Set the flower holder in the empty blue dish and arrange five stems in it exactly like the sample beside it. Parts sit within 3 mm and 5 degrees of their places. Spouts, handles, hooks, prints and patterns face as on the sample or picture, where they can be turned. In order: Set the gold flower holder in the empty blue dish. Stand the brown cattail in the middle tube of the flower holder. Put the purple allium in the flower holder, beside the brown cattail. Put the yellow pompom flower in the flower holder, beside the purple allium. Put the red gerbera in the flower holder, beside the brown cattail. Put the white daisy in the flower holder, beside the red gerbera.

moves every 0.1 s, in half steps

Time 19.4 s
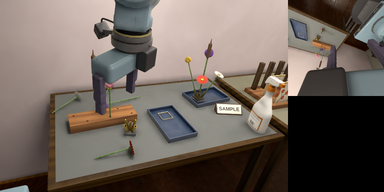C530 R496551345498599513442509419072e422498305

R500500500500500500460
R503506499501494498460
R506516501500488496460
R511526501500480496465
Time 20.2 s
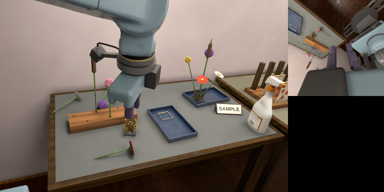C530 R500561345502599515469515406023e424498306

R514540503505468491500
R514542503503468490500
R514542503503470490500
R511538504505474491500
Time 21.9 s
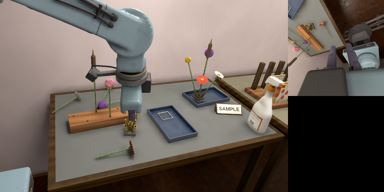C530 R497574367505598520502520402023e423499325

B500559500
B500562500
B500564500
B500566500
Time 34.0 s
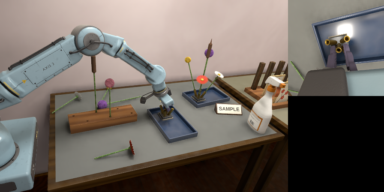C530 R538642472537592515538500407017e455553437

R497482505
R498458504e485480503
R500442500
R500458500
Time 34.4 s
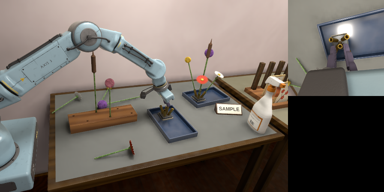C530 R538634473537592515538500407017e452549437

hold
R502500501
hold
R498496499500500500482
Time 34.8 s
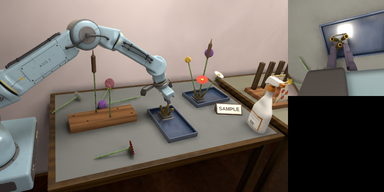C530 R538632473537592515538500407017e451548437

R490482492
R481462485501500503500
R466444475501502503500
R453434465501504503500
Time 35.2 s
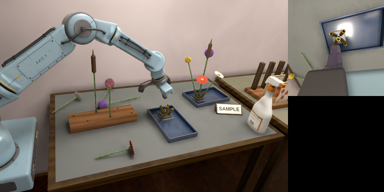C530 R534625470536592515537500407000e448541434

R442428461498502504500
R435428460
R428430461
R424434460499502502500
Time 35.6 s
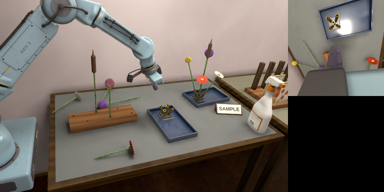C530 R520609461535593514536500407000e435524427

R420438463
R417440464
R415444465499502502500
R413450468499504502500
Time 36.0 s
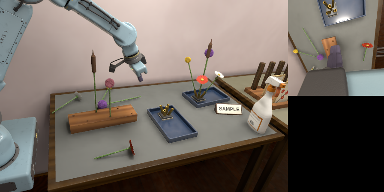C530 R502596453534593513535500406000e418510418

R407456470498506499500
R405462473499508497500
R405470478500510496500
R408478481501512494500
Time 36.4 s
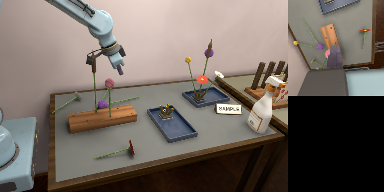C530 R482587448537592511529500404000e400501407

R415488488502512492500
R426498494503514490500
R435506498503514490500
R444510501500514491500
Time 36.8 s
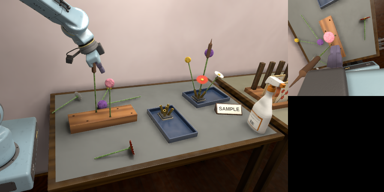C530 R465586446545589509519500402000e389498396

R449516506500514491500
R454522509501514489500
R458528511501512487500
R460532515499512486500
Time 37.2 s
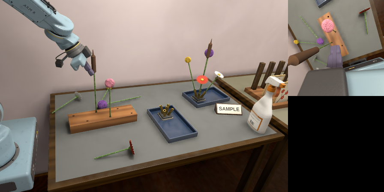C530 R455591448553585505510499400000e387498395

R464540519499514486500
R470546522499514486500
R472556526500516484500e488518589
R475566532499518481500
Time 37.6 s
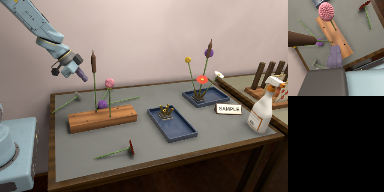C530 R448601452562578498499498400000e386500408

R483578539497518480500
R494584540497520480500
R503584540498518483500
R510576535499514486500
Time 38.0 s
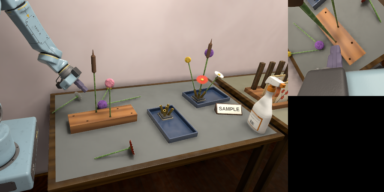C530 R446619461572568487485497401000e381513439

R515560522500508491500
R515540515500504496500
R511522506
hold
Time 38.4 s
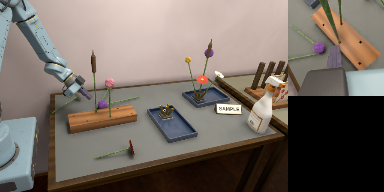C530 R449629465575565483481497402000e381522452

hold
hold
R504504500500500500518
R510508499
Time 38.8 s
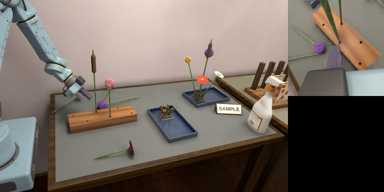C530 R449629465574565484481497402000e381522452

R515514497
R521518495
R525522491
R526524489
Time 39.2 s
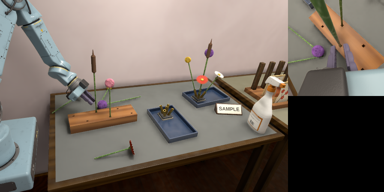C530 R454633463574565483481497402018e384526455

R519518490
R513512493
R507506495
hold
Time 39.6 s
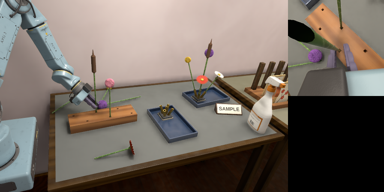C530 R457636462574565483481497402018e386529458

R498500499
hold
R499500502502500501489
hold
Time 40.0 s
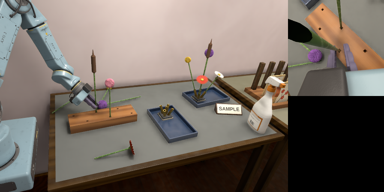C530 R457636462574565484481498402017e386528458

R500500500
hold
hold
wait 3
R501500503
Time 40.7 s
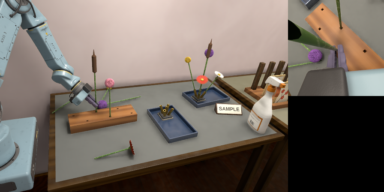C530 R457636462574565484481498402004e386528458

hold
hold
hold
R499484502500500500500
R499468502
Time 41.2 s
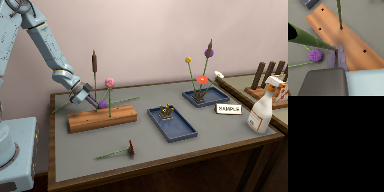C530 R457635462574565484481497402004e386527457

R499452502
R499444502
R499444502e491462454
R500450500e491468458
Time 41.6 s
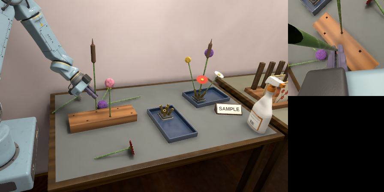C530 R456623462574565484481498402004e385519448

R500470500
hold
hold
hold
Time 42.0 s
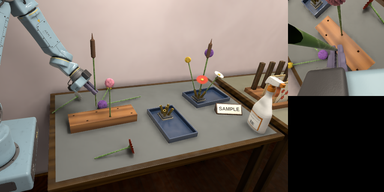C530 R456620462574565484481498402004e384517444

hold
hold
hold
hold
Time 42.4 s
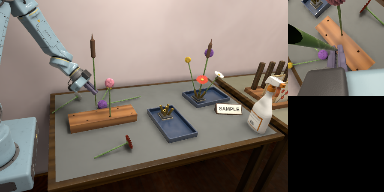C530 R456620462574565484481498402004e384517444

hold
hold
hold
hold
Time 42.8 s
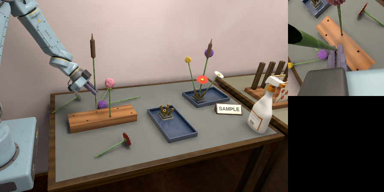C530 R456620462574565484481498402004e384517444

hold
hold
hold
hold
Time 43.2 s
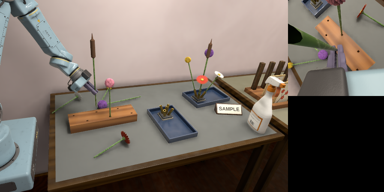C530 R456620462574565484481498402004e384517444

hold
hold
hold
R503498504
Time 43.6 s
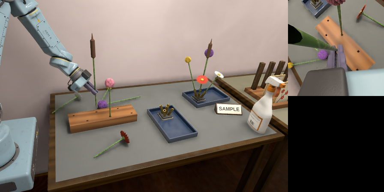C530 R456620462574565484481498402004e384517444

R515494515
R528490529
R544492545
R558496557
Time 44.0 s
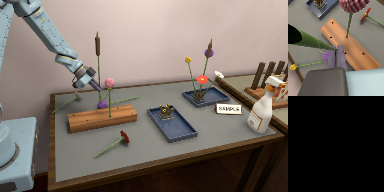C530 R462618468574565484480498402004e387518446

R569502565
R575506564500500500500
R583508557
R589508549
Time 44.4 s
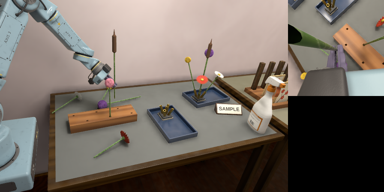C530 R478619482574565483480497402004e398526453

R596504530502500501500
R599502511
R601498491
R597494480
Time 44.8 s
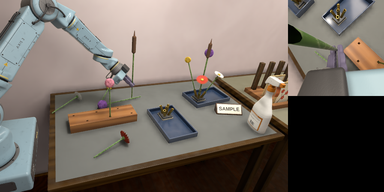C530 R499620485574566483480497402004e412533455

R599490470503500499500
R594488465504500500500
R595486463
R594486465502498501500
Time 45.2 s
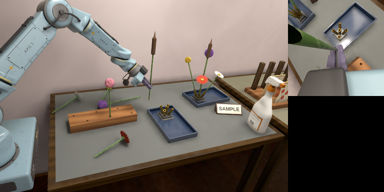C530 R521617478573566484480499402004e426536450

R585490469
R576494473502500501500
R558500482
R542506486
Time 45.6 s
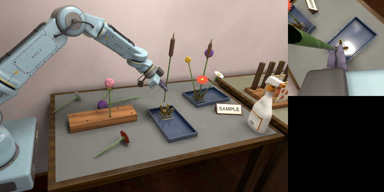C530 R537616472573567485480500402004e438541445

R522506494
hold
hold
hold
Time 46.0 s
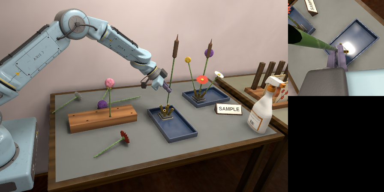C530 R540617471573567485480500402004e440542444

R500510500
R497518501
R497520501
R500516500
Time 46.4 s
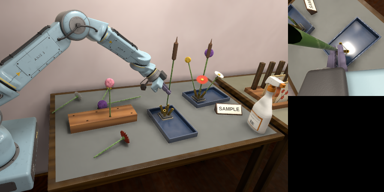C530 R540620471573567485480500402004e440544445

R500516500
R500518500
R500520500
R500524500
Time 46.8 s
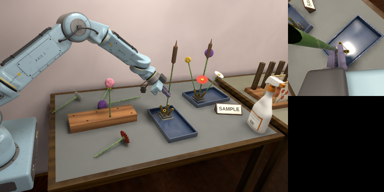C530 R540624471573567485480500402004e441546447

R499530502
R500532500
R500526500
R500520500
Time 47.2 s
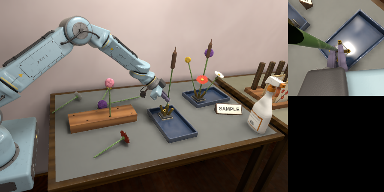C530 R540630471573567485480500402004e442550449

R500510500
hold
hold
R500502500500500500512
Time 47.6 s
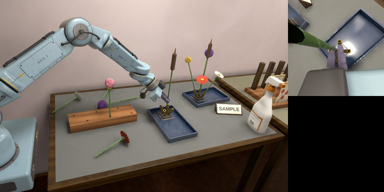C530 R540631471573567485480500402004e442550450

hold
hold
R500498500
hold
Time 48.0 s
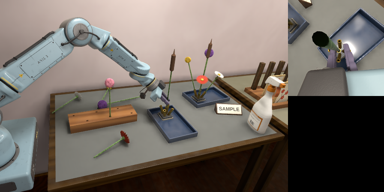C530 R540631471573567485480500402018e442551450

hold
hold
R490492506
R480480512
R464464517e474464497
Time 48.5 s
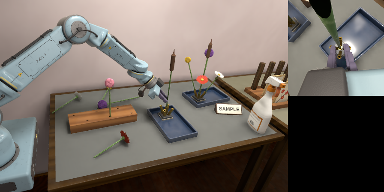C530 R537628473573567485480500402018e440549450

R451458514500502500500
R443468512501514507500
R444488510499526513500
R452502508499532515500
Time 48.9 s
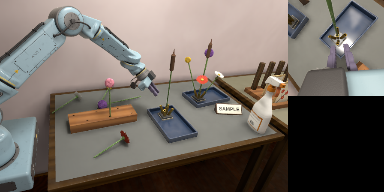C530 R525623475567571477468499405018e434542450

R459506507499534513500
R464506508499536513500
R467506507499536511500
R468506505498536508500
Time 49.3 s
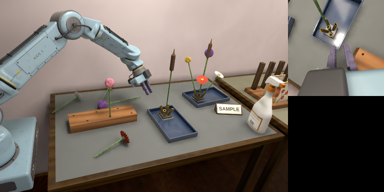C530 R517624477552576460444495417018e434545453

R468508505496536507500
R472506505494536506500
R471506507494536503500
R471504507495536502500
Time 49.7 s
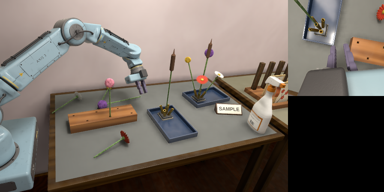C530 R510625478536575445424490436018e434553458

R470504504493538501500
R472506505496536500500
R475506509497536501500
R476504507499536502500
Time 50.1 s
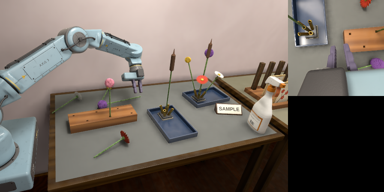C530 R504626480519574435410488459018e435562462

R478506506501538503500
R478504506503538504500
R482506508503536504500
R481506510504536502500
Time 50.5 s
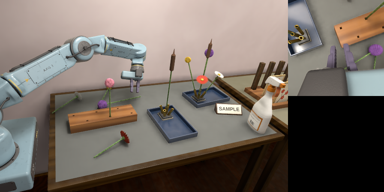C530 R500627482500575434402486485018e439571463

R481506510504538500500
R481504510505538498500
R483506511506536497500
R484506512507534495500
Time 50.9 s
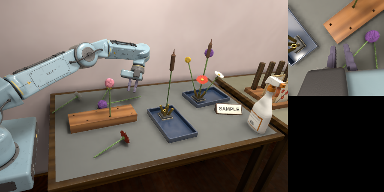C530 R496629484484578440401488512018e443577462

R484508512510536494500
R485508515511534492500
R487506516511532492500
R486508517514532492500
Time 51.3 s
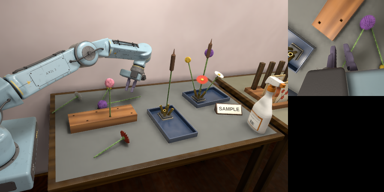C530 R493630487474584452407492536018e444575460

R487508516516534491500
R486508517516532491500
R489512519517530489500
R489512519517528486500
